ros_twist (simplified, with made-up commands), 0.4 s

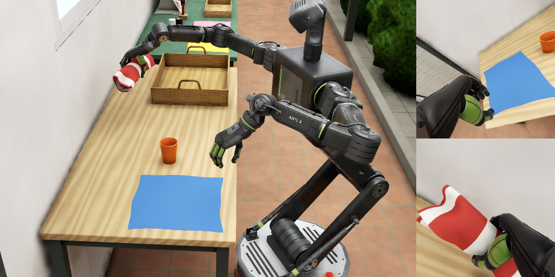R 560 -538 201, 9 -5 -99, 86 -51 11, 61, tips 19 7 124, 21 83 125, 3 81 126, -13 83 122, -27 87 110. L 453 241 205, 0 -1 -100, -98 22 0, 30, tips 15 -25 124, 21 -70 126, 4 -70 125, -12 -70 122, -28 -72 109. Base. Camera 992 1442 1061, -32 -80 -51, -93 36 1

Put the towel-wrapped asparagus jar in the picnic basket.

right_twist: {linear: {x: -0.176, y: -0.156, z: -0.002}, angular: {x: -0.01, y: 0.01, z: 0.13}}
right_gripper: {position: 0.046}
right_thumb: {thumb_x: 0.001, thumb_y: 0.003, thumb_z: -0.001}
right_index: {index_x: 0.000, index_y: 0.000, index_z: 0.000}
right_middle: {middle_x: 0.000, middle_y: 0.000, middle_z: 0.000}
right_ring: {ring_x: 0.000, ring_y: 0.000, ring_z: 0.000}
right_little: {little_x: 0.000, little_y: 0.000, little_z: 0.000}
left_twist: {linear: {x: 0.000, y: 0.000, z: 0.000}, angular: {x: 0.00, y: 0.00, z: 0.00}}
left_gripper: {position: 0.030}
left_thumb: {thumb_x: 0.000, thumb_y: 0.000, thumb_z: 0.000}
left_index: {index_x: 0.000, index_y: 0.000, index_z: 0.000}
left_middle: {middle_x: 0.000, middle_y: 0.000, middle_z: 0.000}
left_ring: {ring_x: 0.000, ring_y: 0.000, ring_z: 0.000}
left_little: {little_x: 0.000, little_y: 0.000, little_z: 0.000}
cmd_vel: {linear: {x: 0.000, y: 0.000}, angular: {z: 0.000}}
